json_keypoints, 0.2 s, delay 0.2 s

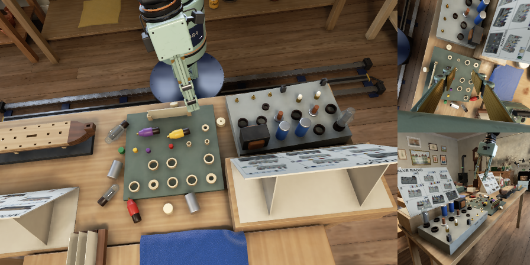R 592 -397 276, 26 -5 -96, 85 -47 25, 55. Base. Camera 963 -644 880, -39 27 -88, 68 73 -8
{"arm": {"points": [561.0, -391.1, 391.4, 560.3, -379.3, 266.2, 624.1, -414.4, 285.1]}, "base": [0.0, 0.0, 0.000]}

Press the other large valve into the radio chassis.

{"arm": {"points": [486.9, -470.2, 380.5, 470.2, -474.4, 255.9, 541.5, -493.8, 269.7]}}
